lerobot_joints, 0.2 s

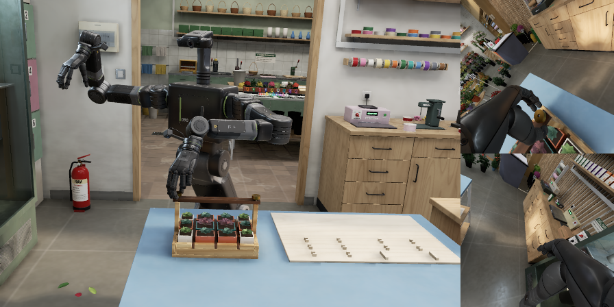R joints 72 80 -14 109 -91 112 -157, 326 -438 446, 0 0 -100, 100 0 0, 96, tips 15 -12 123, 21 106 124, 4 106 125, -13 107 122, -28 104 102. L joints 83 51 -83 97 55 -70 58, 565 263 179, 0 -1 -100, -99 -14 0, 38, tips 16 -20 125, 23 -73 125, 7 -73 125, -10 -41 65, -22 -39 59. Torso joints 361. Base. Camera 1631 989 657, -86 -44 -26, -46 88 5
{"right_j1.pos": 72.0, "right_j2.pos": 80.0, "right_j3.pos": -14.5, "right_j4.pos": 109.2, "right_j5.pos": -91.4, "right_j6.pos": 112.0, "right_j7.pos": -156.8, "right_grip.pos": 100, "right_thumb_x.pos": 14.9, "right_thumb_y.pos": -12.0, "right_thumb_z.pos": 123.1, "right_index_x.pos": 21.1, "right_index_y.pos": 105.7, "right_index_z.pos": 124.2, "right_middle_x.pos": 3.9, "right_middle_y.pos": 106.3, "right_middle_z.pos": 125.3, "right_ring_x.pos": -12.5, "right_ring_y.pos": 106.7, "right_ring_z.pos": 121.6, "right_little_x.pos": -28.2, "right_little_y.pos": 104.4, "right_little_z.pos": 102.2, "left_j1.pos": 82.7, "left_j2.pos": 51.1, "left_j3.pos": -82.5, "left_j4.pos": 96.5, "left_j5.pos": 55.0, "left_j6.pos": -70.3, "left_j7.pos": 58.1, "left_grip.pos": 39, "left_thumb_x.pos": 15.6, "left_thumb_y.pos": -20.4, "left_thumb_z.pos": 124.5, "left_index_x.pos": 23.4, "left_index_y.pos": -73.0, "left_index_z.pos": 125.4, "left_middle_x.pos": 6.8, "left_middle_y.pos": -73.1, "left_middle_z.pos": 125.4, "left_ring_x.pos": -10.3, "left_ring_y.pos": -40.9, "left_ring_z.pos": 64.8, "left_little_x.pos": -21.7, "left_little_y.pos": -39.2, "left_little_z.pos": 59.2, "t1.pos": 360.9, "forward.pos": 0.0, "left.pos": 0.0, "turn_left.pos": 0.0}

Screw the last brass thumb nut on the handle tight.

{"right_j1.pos": 71.9, "right_j2.pos": 80.1, "right_j3.pos": -14.5, "right_j4.pos": 109.2, "right_j5.pos": -91.4, "right_j6.pos": 111.9, "right_j7.pos": -156.8, "right_grip.pos": 100, "right_thumb_x.pos": 14.9, "right_thumb_y.pos": -12.0, "right_thumb_z.pos": 123.1, "right_index_x.pos": 21.1, "right_index_y.pos": 105.6, "right_index_z.pos": 124.3, "right_middle_x.pos": 3.9, "right_middle_y.pos": 106.3, "right_middle_z.pos": 125.3, "right_ring_x.pos": -12.6, "right_ring_y.pos": 106.7, "right_ring_z.pos": 121.6, "right_little_x.pos": -28.2, "right_little_y.pos": 104.3, "right_little_z.pos": 102.2, "left_j1.pos": 82.7, "left_j2.pos": 43.6, "left_j3.pos": -82.2, "left_j4.pos": 94.0, "left_j5.pos": 47.9, "left_j6.pos": -89.2, "left_j7.pos": 84.8, "left_grip.pos": 39, "left_thumb_x.pos": 15.5, "left_thumb_y.pos": -19.7, "left_thumb_z.pos": 124.5, "left_index_x.pos": 23.4, "left_index_y.pos": -73.0, "left_index_z.pos": 125.4, "left_middle_x.pos": 6.8, "left_middle_y.pos": -73.1, "left_middle_z.pos": 125.3, "left_ring_x.pos": -10.3, "left_ring_y.pos": -39.9, "left_ring_z.pos": 65.8, "left_little_x.pos": -21.6, "left_little_y.pos": -39.2, "left_little_z.pos": 59.1, "t1.pos": 361.0, "forward.pos": -0.1, "left.pos": 0.1, "turn_left.pos": 0.0}
